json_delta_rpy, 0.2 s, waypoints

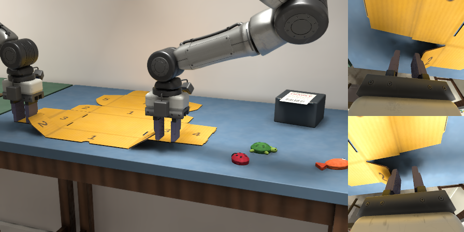R 271 -177 38, 0 -1 -100, 0 -100 1, 29. L 270 240 38, 0 0 -100, 0 -100 0, 29. Base. Camera -712 -551 413, 90 33 -30, 34 -94 0

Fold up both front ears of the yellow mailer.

{"right": {"position": {"x": 0.1, "y": 20.5, "z": 22.6}, "rotation": {"roll": 0.4, "pitch": 0.2, "yaw": -0.6}, "grip": 0.32}, "left": {"position": {"x": 0.4, "y": -20.2, "z": 22.5}, "rotation": {"roll": -0.1, "pitch": 0.3, "yaw": -0.2}, "grip": 0.32}, "base": {"forward": 0.0, "left": 0.2, "turn_left": 0.0}}
